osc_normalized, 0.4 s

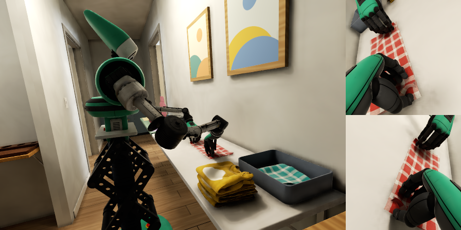R 453 -131 23, 1 -1 -100, 6 100 -1, 33, tips 15 23 125, 21 71 125, 4 70 125, -13 67 122, -28 69 109. L 457 128 23, 0 -1 -100, -7 100 -1, 31, tips 15 -23 124, 21 -70 125, 4 -69 125, -12 -67 121, -28 -69 110. Base. Camera 18 -945 408, 28 95 -16, 95 -29 -9

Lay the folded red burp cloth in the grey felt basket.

[0.002, -0.028, 0.002, -0.014, 0.001, 0.000, 0.38, 0.001, 0.006, -0.003, 0.001, -0.008, 0.002, 0.000, 0.000, 0.000, 0.000, 0.000, 0.000, 0.000, 0.000, 0.000, -0.006, 0.032, 0.004, 0.000, 0.000, 0.000, 0.37, -0.001, -0.008, 0.006, 0.000, 0.000, 0.000, 0.003, 0.005, 0.007, 0.000, 0.000, 0.000, 0.000, 0.000, 0.000, 0.000, 0.000, 0.000]
